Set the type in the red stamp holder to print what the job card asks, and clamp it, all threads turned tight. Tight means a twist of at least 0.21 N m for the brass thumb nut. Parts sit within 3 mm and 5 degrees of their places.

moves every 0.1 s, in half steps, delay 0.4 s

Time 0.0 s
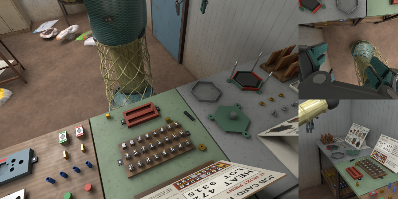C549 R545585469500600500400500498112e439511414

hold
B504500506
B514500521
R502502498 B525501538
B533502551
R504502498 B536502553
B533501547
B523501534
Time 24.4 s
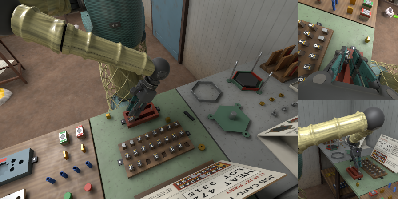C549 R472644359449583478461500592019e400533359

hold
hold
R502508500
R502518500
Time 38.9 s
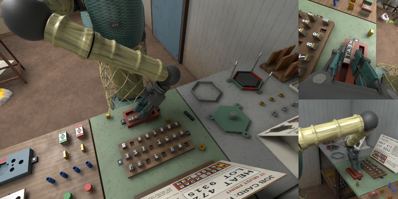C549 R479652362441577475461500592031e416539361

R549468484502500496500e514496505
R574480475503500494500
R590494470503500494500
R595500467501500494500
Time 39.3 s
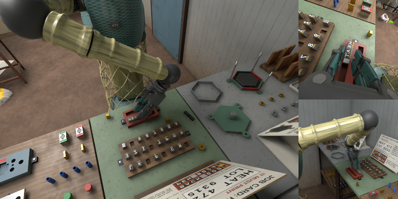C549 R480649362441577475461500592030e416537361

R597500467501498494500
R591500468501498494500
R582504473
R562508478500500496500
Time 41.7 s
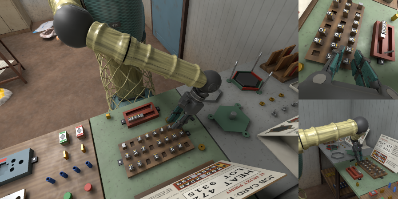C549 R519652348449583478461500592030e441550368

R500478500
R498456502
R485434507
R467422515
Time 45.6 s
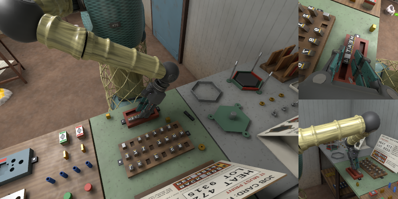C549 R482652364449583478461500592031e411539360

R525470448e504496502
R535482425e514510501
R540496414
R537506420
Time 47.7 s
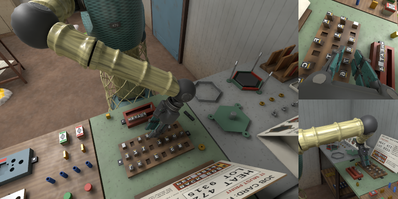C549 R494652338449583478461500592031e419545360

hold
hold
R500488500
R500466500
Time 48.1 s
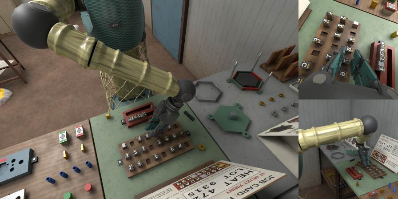C549 R494652338449583478461500592020e419545360

R497440510
R492420527
R485428554
R477456582e474464502
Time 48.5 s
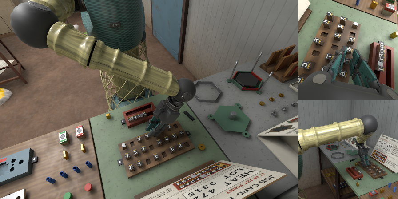C549 R494650338449583478461500592019e419545360

R472488595
R474512595
R481530576
R490544543
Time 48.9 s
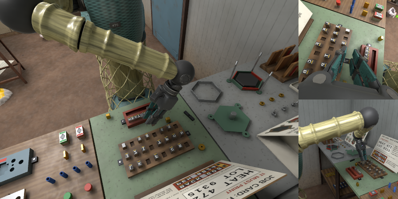C549 R491635347450583477461501592019e414534362

R495544516
R499536506
R500520502
hold
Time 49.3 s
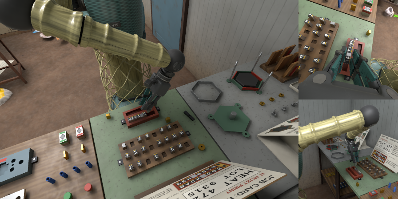C549 R486639364449583477461501592019e412532362

hold
hold
hold
hold
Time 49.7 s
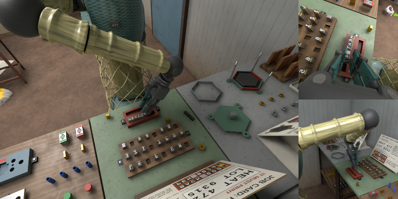C549 R486646365449583478461500592019e414536361

R500508500
R500518500
R498524500
R498522500
R498514498
R498508498
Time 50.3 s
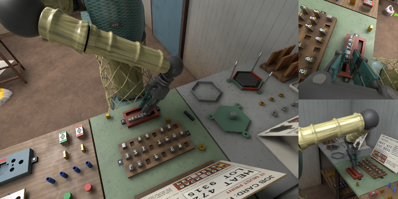C549 R486646365449583478461500592019e414537361

R498504500
hold
hold
hold
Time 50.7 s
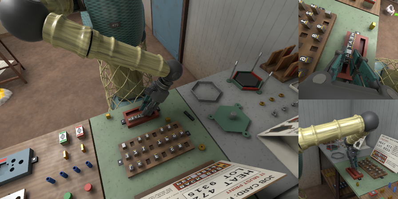C549 R486651365449583478461500592019e415540360

R500500500500500500511
hold
hold
hold
R500490500
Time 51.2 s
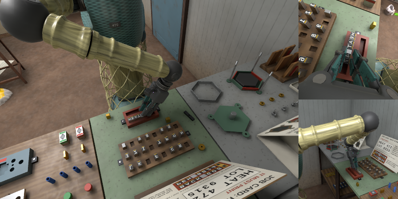C549 R485651365449583478461500592019e415540360

R500472500
R497464488500500498500
R491468469502500496500
R485478443504500496500e455496492
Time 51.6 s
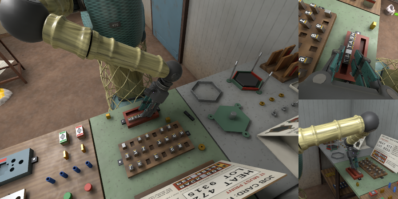C549 R485651365449583478461500592031e415540360

R478488416503500494500
R475498402503500492500
R473500398501500492500
R473502400501500492500
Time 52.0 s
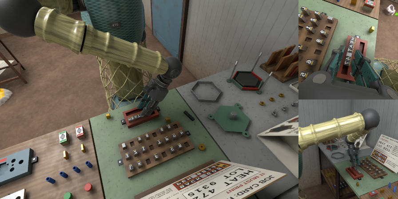C549 R484645362450584478461501592031e411536360

R475502400503500492500
R475504404503500494500
R478506414501498494500
R484510435499498494500
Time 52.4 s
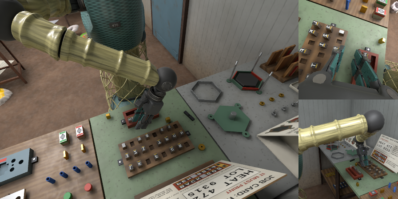C549 R479644341455587481461500592031e399537358

R493512465500500496500
R497510488500500498500
hold
hold
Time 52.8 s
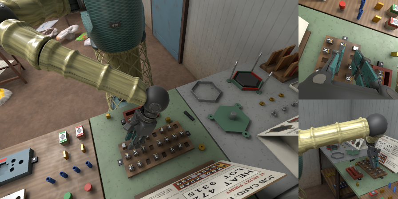C549 R474644320459590483461500592030e392540357

hold
hold
hold
R500514500
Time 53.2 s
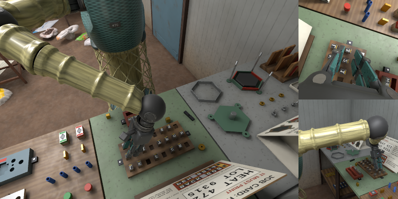C549 R473646315461591483461500592031e391542357

R500526500
R500526500
R500516498
R500508500
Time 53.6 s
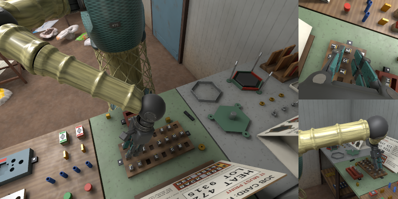C549 R473647315461591483461501592031e391542357

hold
R500500502500500500478
hold
hold
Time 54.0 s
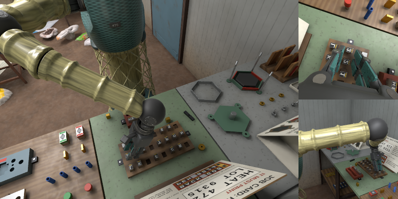C549 R472652315461591483461500592031e392545356

hold
R500496500
R500478500e490494501
R500456502
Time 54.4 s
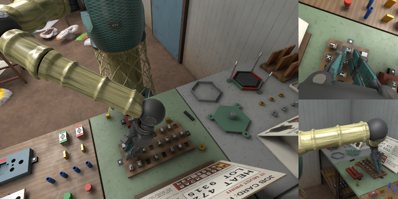C549 R472652315461591483461500592019e392545356

R503428508
R508414519
R516428549
R523456576
R528480592
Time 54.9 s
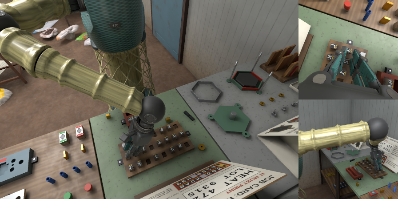C549 R472647315461591483461501592019e391543356

R533494597
R533498599
R531500602e528494503
R531504604e532498503
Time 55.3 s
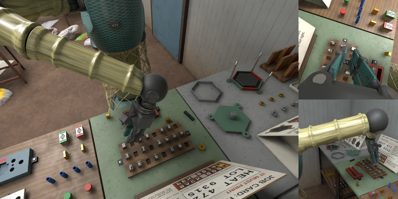C549 R475632325462591483461501592019e389533358

R531508598e536502503
R527522582
R520540560
R509550531
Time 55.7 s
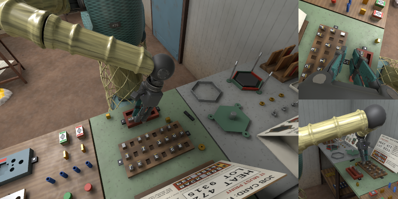C549 R482632347461591483461501592019e395530360

R503550510
R500538502500500498500
R500524502
R500512502
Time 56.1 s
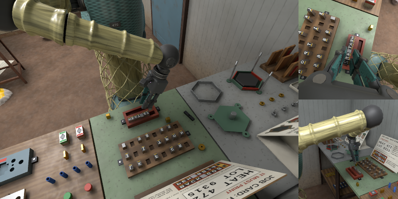C549 R488636365461590483461501592019e403532360

hold
hold
hold
hold
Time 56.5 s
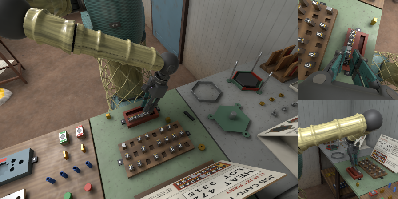C549 R488645366461591483461501592019e405537359

R500508500
R500518500
R500522500
R498518498
R496512498
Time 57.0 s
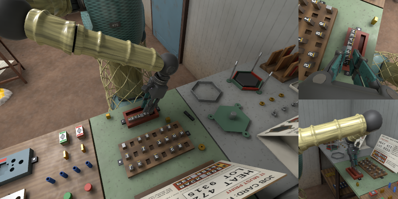C549 R488646366462591483461501592019e406537359

R498508500
R500504500
hold
hold
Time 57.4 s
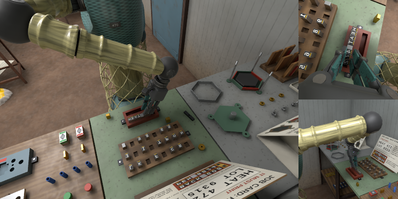C549 R488650366461591483461501592019e406539359

R500500500500500500511
hold
hold
hold
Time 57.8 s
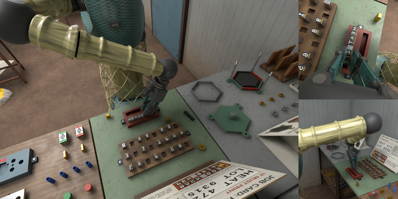C549 R488651366462591483461501592019e406540359

R500490500
R500470500
R495460486
R488464459498500504500
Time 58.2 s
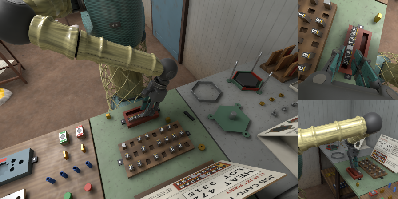C549 R488651366462591483461501592031e406540359

R482476429499500506500e482490500
R478488408499500506500e478502496
R473496396497500506500e480506496
R472498394497500506500
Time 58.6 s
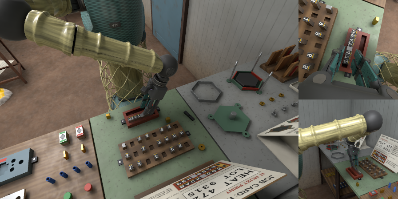C549 R487646365462591483461501592031e404537359

R473498396497500506500
R474500394495500507500
R472500394495500507500
R473500396497498506500
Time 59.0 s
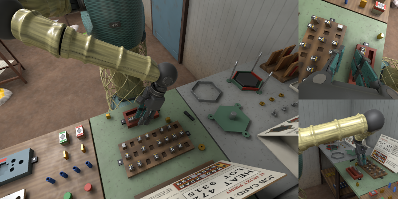C549 R482642346457589482461500592031e400536358

R475504398497498506500
R477512406495500507500
R484518431
R493520465496498502500
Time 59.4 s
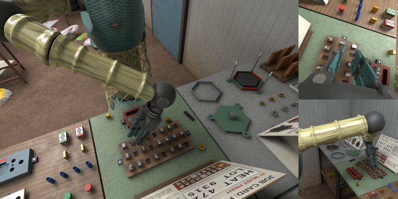C549 R476642322453586480462500592031e399538358

R497514490
R500506500498498502500
hold
hold
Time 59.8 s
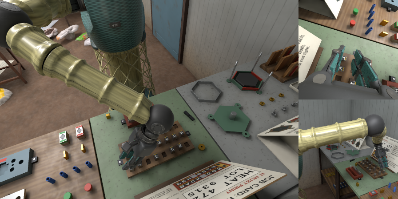C549 R471644302450584479462500592031e401543357

hold
hold
R500514500
R500526500
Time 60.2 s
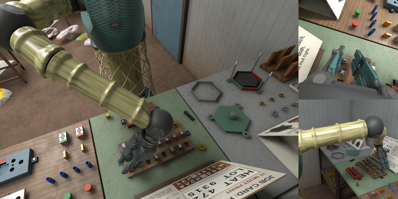C549 R471646301449583478461500592031e402544357

R500526500
R500518500
hold
hold
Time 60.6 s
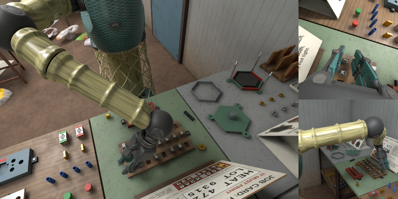C549 R470648301449583478461501592031e403545357

R500498500500500500478
hold
hold
hold
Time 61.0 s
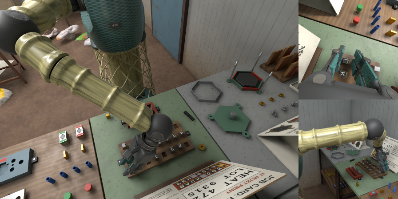C549 R470652301449583478461501592031e403547357

R500496502
R500478502
R500456502
R497432516
R495422537e468448507
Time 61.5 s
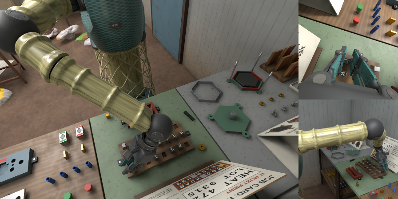C549 R470652301449583478461500592019e403547357

R492440565
R486468592
R485488602
R485496606
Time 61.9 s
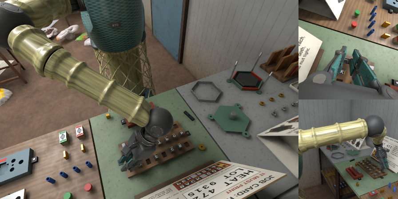C549 R470643302449583478461501592019e401541358

R485500606502502500500
R486502608
R485500606e486488503
R485502606e492490503
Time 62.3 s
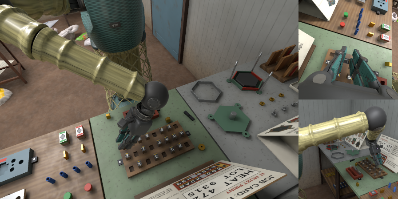C549 R468634320449583477460501592019e393531359

R485508606e500494502
R485516602e504502500
R489536579
R495554551
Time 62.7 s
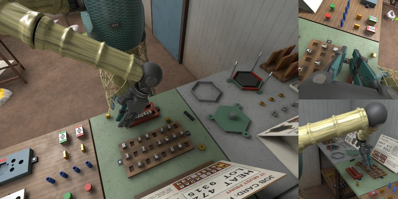C549 R464634343449583477460502592019e389527360

R498550526
R499530508
R500512502
R500502502
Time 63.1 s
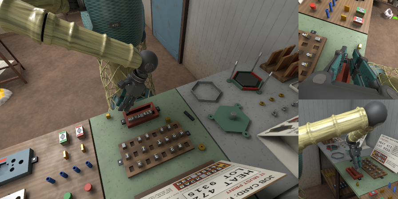C549 R461638364449583477461501592019e390527360

hold
hold
hold
R500510502
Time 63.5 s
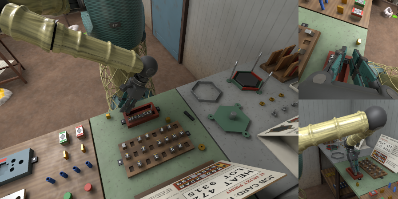C549 R461646367449583478461501592019e393531359

R500520502
R498522500
R498520500
R498516500
R498510500
